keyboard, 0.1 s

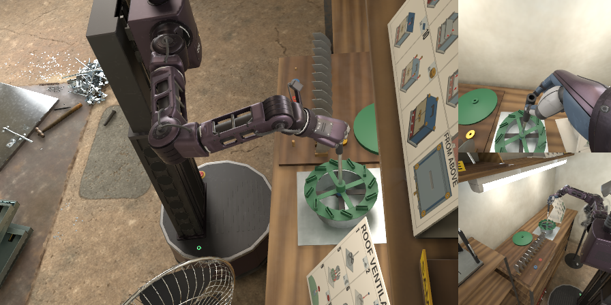R 84 1019 841, 24 86 45, 90 -2 -43, 6, tips 13 25 104, 13 49 105, 6 38 53, -8 36 47, -18 35 43. Base. Camera 1356, -14 77 62, 98 18 0

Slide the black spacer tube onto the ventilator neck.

> w1 x6
